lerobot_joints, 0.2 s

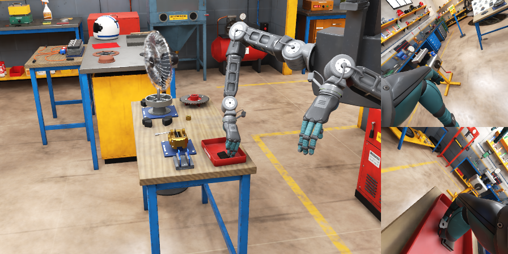R joints 47 109 -104 125 141 -7 -107, 255 -427 20, 15 -13 -98, 57 82 -2, 10, tips 15 29 124, 15 63 125, 7 45 63, -11 43 55. L joints 76 30 -60 102 48 -97 58, 584 86 347, 0 0 -100, -100 0 0, 96, tips 15 12 123, 21 -106 124, 4 -106 125, -13 -107 122. Torso joints 381. Camera 1613 518 850, -69 -60 -39, -65 76 -2
{"right_j1.pos": 46.8, "right_j2.pos": 108.6, "right_j3.pos": -103.7, "right_j4.pos": 124.7, "right_j5.pos": 141.2, "right_j6.pos": -7.4, "right_j7.pos": -106.9, "right_grip.pos": 11, "right_thumb_x.pos": 14.9, "right_thumb_y.pos": 28.6, "right_thumb_z.pos": 123.9, "right_index_x.pos": 15.4, "right_index_y.pos": 63.2, "right_index_z.pos": 124.8, "right_middle_x.pos": 6.8, "right_middle_y.pos": 44.6, "right_middle_z.pos": 63.1, "right_ring_x.pos": -10.7, "right_ring_y.pos": 42.9, "right_ring_z.pos": 55.3, "left_j1.pos": 76.2, "left_j2.pos": 29.8, "left_j3.pos": -59.9, "left_j4.pos": 102.4, "left_j5.pos": 48.3, "left_j6.pos": -97.3, "left_j7.pos": 57.9, "left_grip.pos": 100, "left_thumb_x.pos": 15.1, "left_thumb_y.pos": 12.0, "left_thumb_z.pos": 123.1, "left_index_x.pos": 21.1, "left_index_y.pos": -105.7, "left_index_z.pos": 124.2, "left_middle_x.pos": 4.0, "left_middle_y.pos": -106.2, "left_middle_z.pos": 125.3, "left_ring_x.pos": -12.5, "left_ring_y.pos": -106.9, "left_ring_z.pos": 121.5, "t1.pos": 380.6}

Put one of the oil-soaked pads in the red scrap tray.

{"right_j1.pos": 46.2, "right_j2.pos": 108.9, "right_j3.pos": -103.0, "right_j4.pos": 125.0, "right_j5.pos": 141.0, "right_j6.pos": -7.5, "right_j7.pos": -106.4, "right_grip.pos": 14, "right_thumb_x.pos": 14.8, "right_thumb_y.pos": 25.6, "right_thumb_z.pos": 123.9, "right_index_x.pos": 15.4, "right_index_y.pos": 66.2, "right_index_z.pos": 124.8, "right_middle_x.pos": 6.8, "right_middle_y.pos": 44.6, "right_middle_z.pos": 63.0, "right_ring_x.pos": -10.7, "right_ring_y.pos": 42.9, "right_ring_z.pos": 55.2, "left_j1.pos": 76.2, "left_j2.pos": 29.8, "left_j3.pos": -59.9, "left_j4.pos": 102.4, "left_j5.pos": 48.3, "left_j6.pos": -97.3, "left_j7.pos": 57.9, "left_grip.pos": 100, "left_thumb_x.pos": 15.1, "left_thumb_y.pos": 12.0, "left_thumb_z.pos": 123.1, "left_index_x.pos": 21.1, "left_index_y.pos": -105.7, "left_index_z.pos": 124.2, "left_middle_x.pos": 4.0, "left_middle_y.pos": -106.2, "left_middle_z.pos": 125.3, "left_ring_x.pos": -12.5, "left_ring_y.pos": -106.9, "left_ring_z.pos": 121.5, "t1.pos": 380.6}
